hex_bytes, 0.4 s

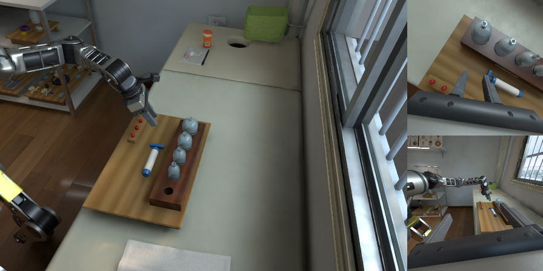R -418 529 331, 26 7 96, 94 -25 -24, 110. L -138 708 807, 43 90 4, 10 0 -99, 34. Base. Camera 1510, 3 69 72, 100 -5 0

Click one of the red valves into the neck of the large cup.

80080080080080080000057D4EA7C38A57F3697BAF800800800
